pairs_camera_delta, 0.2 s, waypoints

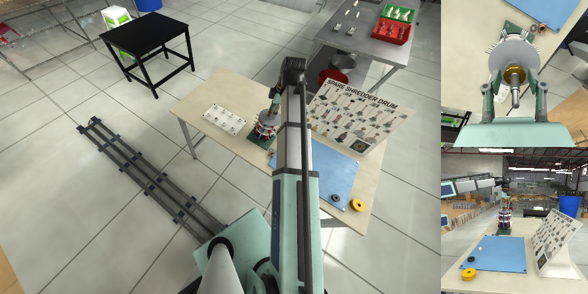R 260 -175 736, -1 50 86, -17 85 -50, 53. Base. Camera 783, 0 -49 -87

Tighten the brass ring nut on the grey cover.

position x=+0 y=+0 z=+0 rotation rx=+0.5 ry=-16.4 rz=-29.2 grip=-40 | base forward=+0 left=+0 turn_left=+0.0
